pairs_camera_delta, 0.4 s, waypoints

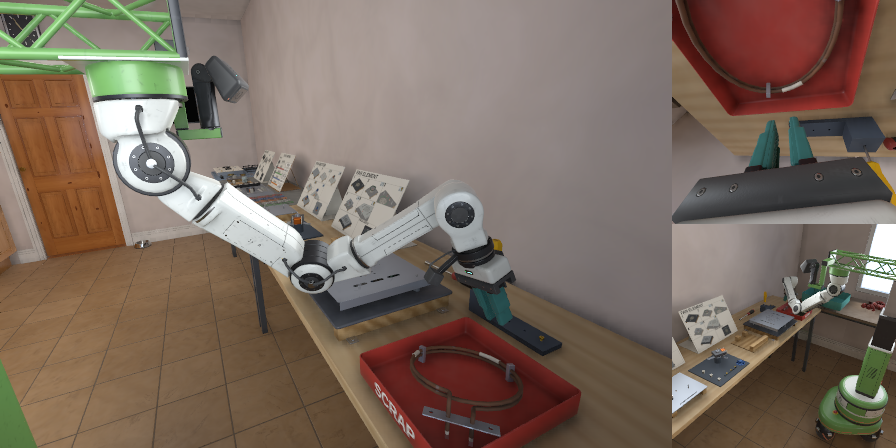R 303 168 619, 43 87 24, -36 -8 93, 18. Base. Camera 479, -5 -96 -29

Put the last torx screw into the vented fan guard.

position x=+0 y=+0 z=+0 | base forward=+54 left=+0 turn_left=-0.2
